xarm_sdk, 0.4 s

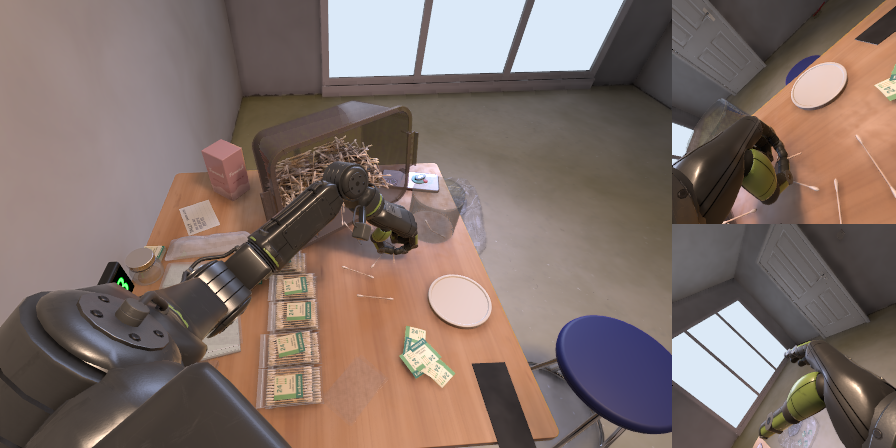R 514 -167 377, 57 82 -8, 82 -55 13, 96, tips 15 -12 123, 21 106 124, 4 106 125, -13 107 122, -28 104 102. L 544 282 17, 3 0 -100, -69 72 -2, 0, tips 17 -39 106, 19 -51 108, 7 -44 64, -10 -42 57, -22 -41 52. Camera 83 53 603, 54 46 -71, 65 -76 0
right.set_servo_cartesian([513.6, -167.0, 377.3, 120.7, -81.2, 115.0])
right.set_gripper_position(850)
right.move_thumb(14.9, -12.0, 123.1)
right.move_index(21.1, 105.6, 124.2)
right.move_middle(3.9, 106.3, 125.3)
right.move_ring(-12.6, 106.7, 121.6)
right.move_little(-28.2, 104.3, 102.2)
left.set_servo_cartesian([544.2, 282.2, 16.6, -178.9, 1.1, -136.1])
left.set_gripper_position(0)
left.move_thumb(16.9, -38.5, 105.8)
left.move_index(19.3, -50.7, 107.6)
left.move_middle(6.7, -44.3, 64.3)
left.move_ring(-9.8, -42.0, 57.5)
left.move_little(-21.8, -41.2, 52.2)

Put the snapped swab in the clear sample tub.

right.set_servo_cartesian([513.3, -167.1, 377.3, 120.1, -81.2, 115.6])
left.set_servo_cartesian([550.5, 281.7, 96.0, -174.7, 7.8, -134.2])
left.set_gripper_position(4)
left.move_thumb(17.6, -40.7, 104.7)
left.move_index(19.3, -48.6, 106.2)
left.move_middle(6.7, -44.2, 65.9)
left.move_ring(-9.7, -41.7, 58.9)
left.move_little(-20.7, -40.9, 52.8)
